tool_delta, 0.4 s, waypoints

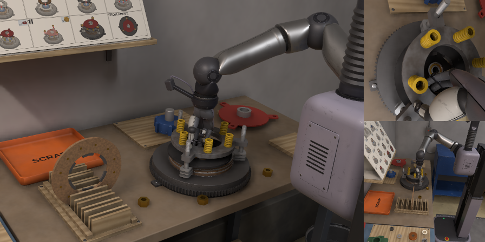R 67 574 1103, -27 80 -54, 36 60 71, 17, tips 13 34 100, 21 66 105, 5 61 106, -8 36 47. Base. Camera 676, 3 41 91, 100 -8 0

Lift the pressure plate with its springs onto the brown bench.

R500486480494499501485t504523487i497477494m500479490r500500500 B500500500
